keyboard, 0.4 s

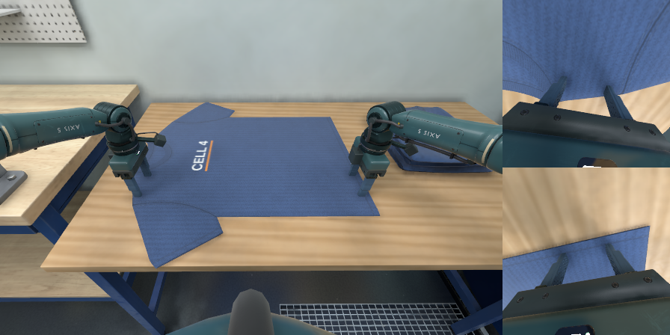R 304 474 464, 0 100 0, 0 0 -100, 70. L -311 475 463, 1 100 0, 0 0 -100, 70. Base. Head 0 42. Camera 1290, 0 67 74, 100 0 0

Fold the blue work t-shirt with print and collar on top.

R> f3 L> f3
